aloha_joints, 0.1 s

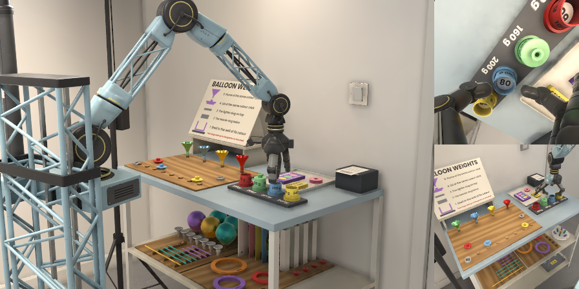R joints 32 33 -3 104 2 44 -58, 600 -374 68, 0 0 -100, 93 36 0, 48, tips 0 -37 158, 30 122 160, 0 34 160, -30 122 159. Torso joints 451. Camera -1037 -1296 584, 79 57 -20, 58 -81 -1
[0.558, 0.572, -0.061, 1.808, 0.043, 0.760, -1.010, 0.32, 0.000, -0.037, 0.158, 0.030, 0.122, 0.160, 0.000, 0.034, 0.160, -0.030, 0.122, 0.159, 0.451]

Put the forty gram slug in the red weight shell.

[0.539, 0.541, -0.053, 1.828, 0.050, 0.775, -0.989, 0.30, 0.000, -0.035, 0.158, 0.030, 0.124, 0.158, 0.000, 0.034, 0.160, -0.030, 0.124, 0.157, 0.451]
